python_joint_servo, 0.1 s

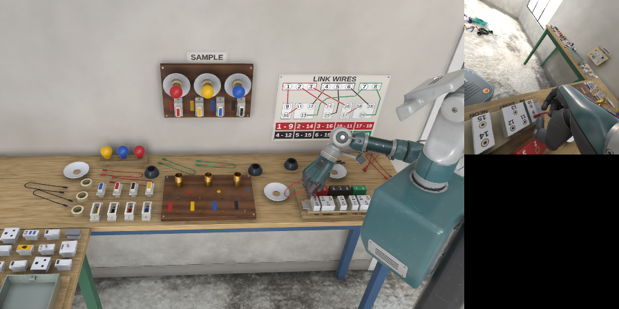R joints 32 55 -42 108 -86 72 119, 423 -145 911, 1 5 -100, -7 100 5, 6, tips 18 32 106, 18 63 107, 7 43 71, -10 40 64, -22 40 57. Torso joints 754. Base. Camera -174 769 1916, 59 -51 -63, -63 -77 3
arm.servo_j([0.552, 0.968, -0.732, 1.881, -1.493, 1.261, 2.083])
arm.gripper.move(0.006)
arm.move_thumb(0.018, 0.032, 0.106)
arm.move_index(0.018, 0.063, 0.107)
arm.move_middle(0.007, 0.043, 0.071)
arm.move_ring(-0.010, 0.040, 0.064)
arm.move_little(-0.022, 0.040, 0.057)
torso.move(0.754)
base.move(0.000, 0.000, 0.000)

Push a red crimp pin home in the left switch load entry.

arm.servo_j([0.556, 0.976, -0.727, 1.892, -1.484, 1.267, 2.091])
arm.gripper.move(0.005)
arm.move_thumb(0.018, 0.033, 0.106)
arm.move_index(0.018, 0.062, 0.108)
arm.move_middle(0.007, 0.043, 0.074)
arm.move_ring(-0.010, 0.040, 0.066)
arm.move_little(-0.022, 0.040, 0.058)
